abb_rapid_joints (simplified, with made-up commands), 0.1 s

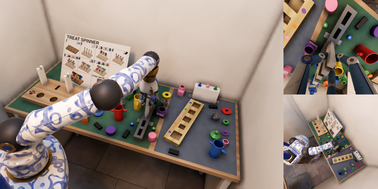R joints -86 -63 -113 74 -57 78 -94, 341 -491 117, 0 0 -100, 42 91 0, 8, tips 0 -16 147, 6 8 143, -6 8 144. Torso joints 530. Base. Camera -414 -340 838, 74 -12 -66, -12 -99 5
MoveAbsJ [-86.4,-62.6,-112.7,73.6,-56.7,78.3,-94.3], v10, fine, tool0;
g_MoveTo 7.6;
Set_thumb [0.0,-15.6,146.6];
Set_index [6.1,8.0,143.4];
Set_middle [-5.7,7.9,143.6];
Set_torso [530.0];
Set_base [0.0,0.0,0.0];

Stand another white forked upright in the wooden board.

MoveAbsJ [-86.5,-59.9,-110.6,71.6,-54.7,82.1,-95.2], v150, fine, tool0;
g_MoveTo 14.5;
Set_thumb [0.0,12.0,130.0];
Set_index [-9.9,-13.0,126.4];
Set_middle [10.3,-14.1,126.6];
